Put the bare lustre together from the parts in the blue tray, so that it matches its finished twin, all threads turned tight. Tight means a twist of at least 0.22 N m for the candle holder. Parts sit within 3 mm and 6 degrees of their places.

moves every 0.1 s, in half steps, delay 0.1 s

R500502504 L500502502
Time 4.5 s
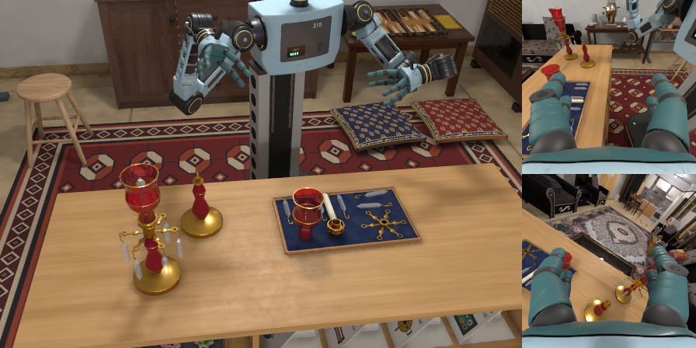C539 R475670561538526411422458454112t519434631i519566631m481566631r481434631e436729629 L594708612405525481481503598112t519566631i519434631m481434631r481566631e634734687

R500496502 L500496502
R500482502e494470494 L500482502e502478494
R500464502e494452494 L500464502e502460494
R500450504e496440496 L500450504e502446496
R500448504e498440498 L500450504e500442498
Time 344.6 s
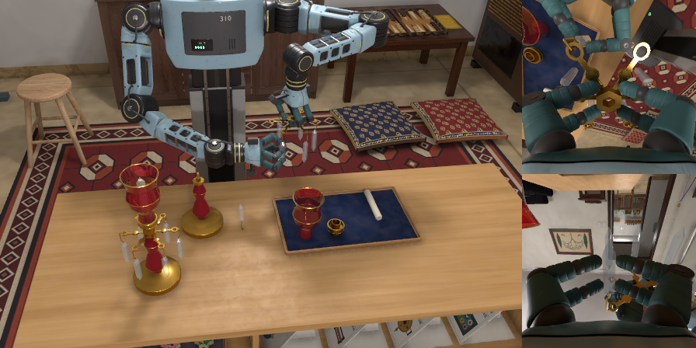C539 R520735563600500506494501600015t519484609i519516609m481515609r481485608e403723602 L524720578498600504446495584021t519518609i519481609m481482609r481518609e584665624

Rr500496500
Ri500502500m500502500
hold
R492502502
R484502501
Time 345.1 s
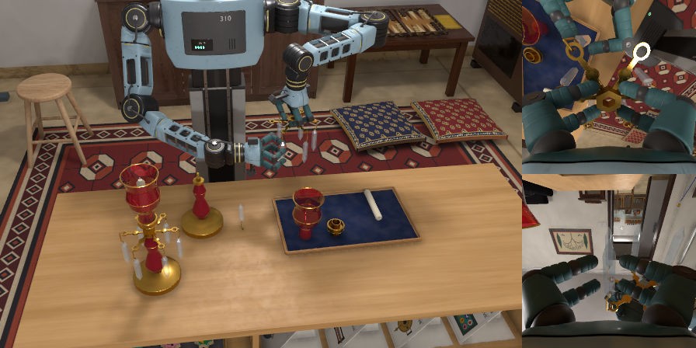C539 R520735563600500506494500600023t519480609i519519609m481519609r481481609e403723602 L524720578498600504446495584021t519518609i519481609m481482609r481518609e584665624

R472500499r500499501
R462500499
R452500498
R444500500500500500500
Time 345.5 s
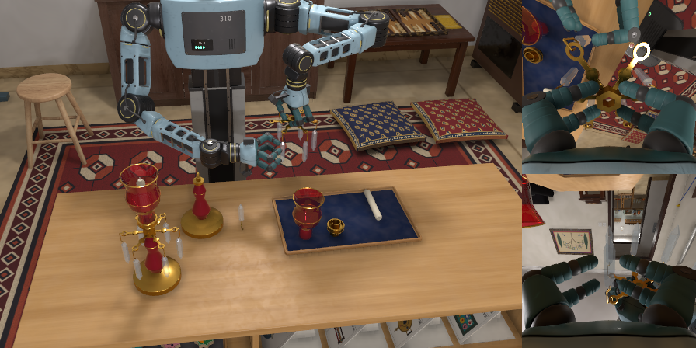C539 R516735562600500505495500600023t519480609i519520609m481520609r481480609e400723602 L524720578498600504446495584021t519518609i519481609m481482609r481518609e584665624

R434500500500500504500
R426496501500500512500
R418494501499500530500
R414494501496498546500
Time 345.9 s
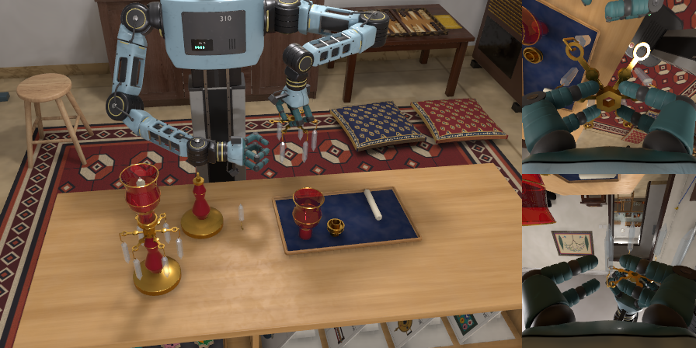C539 R506735562600504505495500600023t519480609i519520609m481520609r481480609e391722603 L524720578498600504446495584021t519518609i519481609m481482609r481518609e584665624

R418498495496498558500
R426504491498500566500i500499499m500499500r500501499e421366407
R438512486500508568500t500502499i500496498m500497499r500504498
R449516484500518568500t500501500i500499500m500499500r500501500
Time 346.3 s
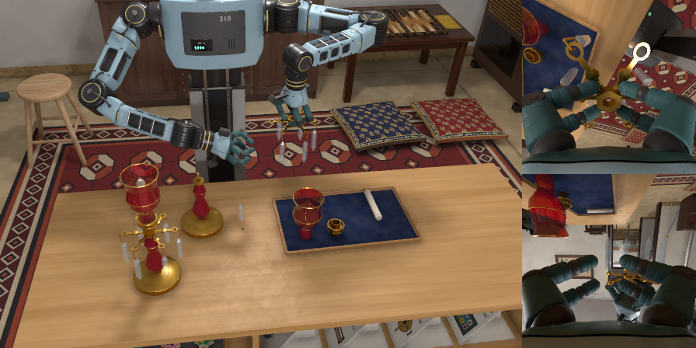C539 R494735562594535505494500600023t519480609i519519609m481519609r481480609e375707592 L524720578498600504446495584021t519518609i519481609m481482609r481518609e584665624

R461522481502528564500t500502499i500497499m500498499r500503499 L502498500500496500500
R469524479502536562500t500500501i500501501m500501501r500499501 L502500498500492500500
R477530475506542558500 L504500494500488500500
R483532473508546556500 L506500490500484498500
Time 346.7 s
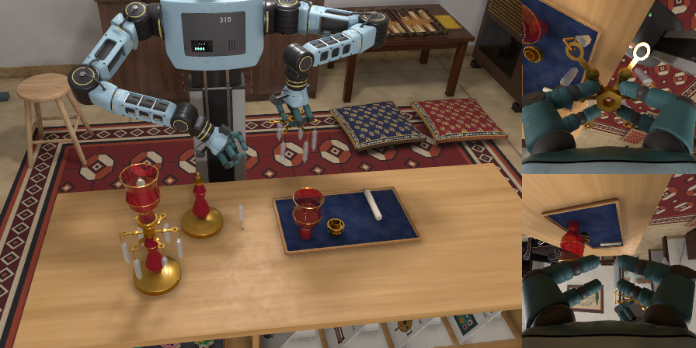C539 R487739559576565494509499600019t519482609i519517608m481518609r481482609e372691581 L524720578498600504444495583021t519518609i519481609m481482609r481518609e584665624

R489534472510548554500 L508500486500480498500
R491536474512550552500 L511500482500476498500
R495538474516552551500e555496478 L513500478500472500500e498490496
R497540478520552547500e591490473 L515500475498468500500
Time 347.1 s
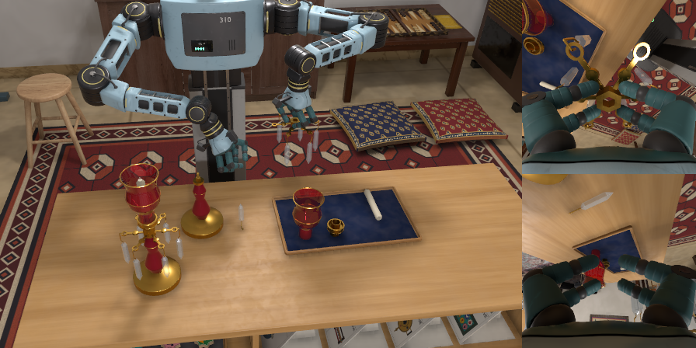C539 R485745554551584482534499594021t519481609i519518609m481519609r481481609e381688577 L526720575498600504435495576021t519518609i519481609m481482609r481518609e584665624

R499542478522554545500 L517500473498466500500
R499544480525556541500 L517500471498464500500
R499546482527558537500 L517500471498464500500
R499548484529558533500 L515498473500466500500
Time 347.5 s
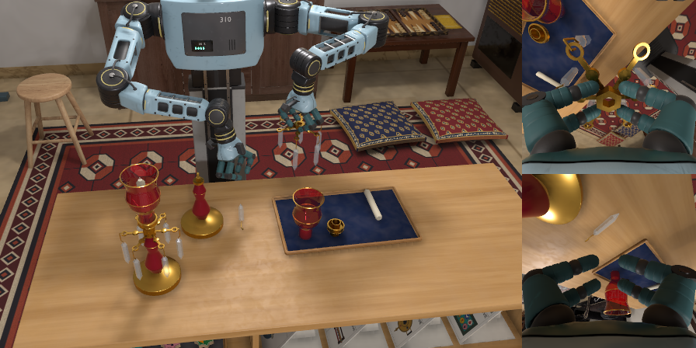C539 R484752550524596483560499580021t519481609i519518609m481519609r481481609e395688573 L529720570497600504422495563021t519518609i519481609m481482609r481518609e584664623

R500550486529558529500 L513498476500468498500
R500552488527560523500 L511498480500472498500
R500556490523564517500 L509500482498476498500
R498562492518566511500 L506500486498480500500
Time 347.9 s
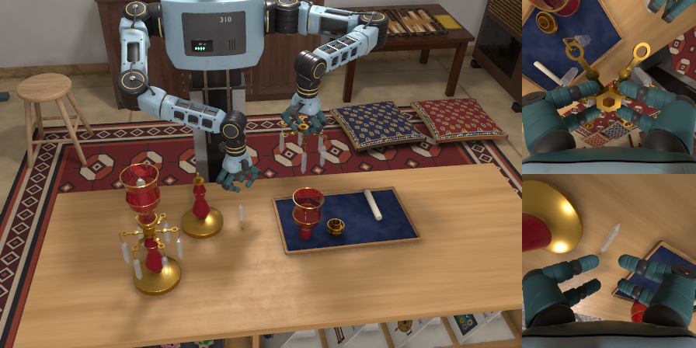C539 R484761547504600494583500556021t519481609i519518609m481519609r481481609e409690574 L531720566496600503413495549021t519518609i519481609m481482609r481518609e584664622

R498568492510566506500 L504500490498486500500
R498574494504564502500 L502500494500490500500
R498570496500554500500 L502498496500494500500
R500560498500542498500
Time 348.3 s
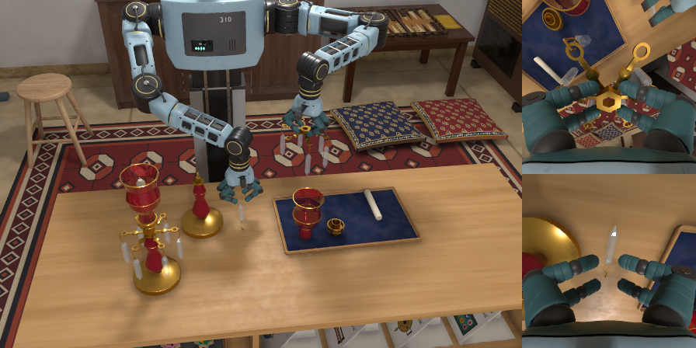C539 R484771546499600501597501523021t519481609i519518609m481519609r481481609e417695578 L532720564496600502409495541021t519518609i519481609m481482609r481518609e583665622

R500540502500526498500
R500522502 L498500502
R498510502498506500500
hold
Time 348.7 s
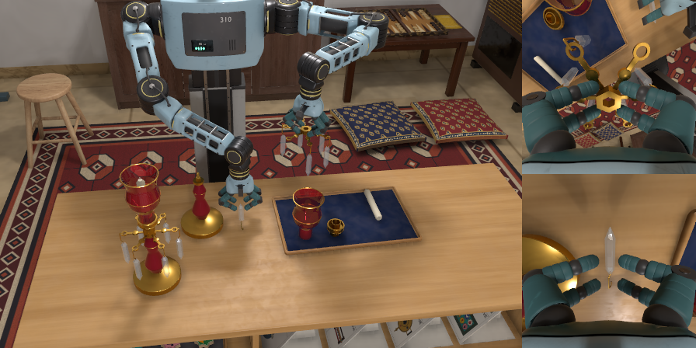C539 R484778546500600501600500508021t519481609i519518609m481519609r481481609e420698580 L533720564496600502409495540021t519518609i519481609m481482609r481518609e583665622

hold
hold
R500512504
R502524504498498500500
R502538506
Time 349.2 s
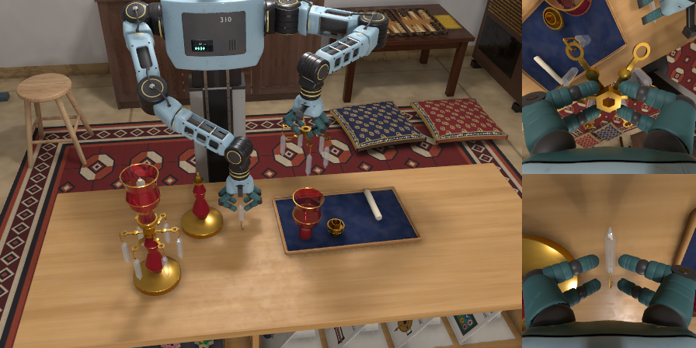C539 R484778546500600500600500507021t519481609i519518609m481519609r481481609e420699580 L533720564496600502409495540021t519518609i519481609m481482609r481518609e583665622

R502544504
R500542504500498498500
R500534502 Li501513492m501512492r501488492
Li501513492m501512492r501488492
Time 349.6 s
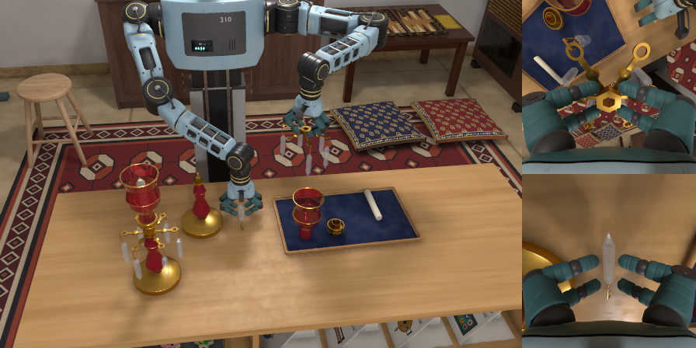C539 R484784546499600500600501508021t519481609i519518609m481519609r481481609e424701583 L533720564496600502409495540021t519518609i519481609m481482609r481518609e583665622

Li501513492m501512492r501488492
R498504502 Li501513492m501512492r501488492
Rt500505500i500495500m500495500r500505500 Li501513492m501512492r501488492
Li501513492m501512492r501488492
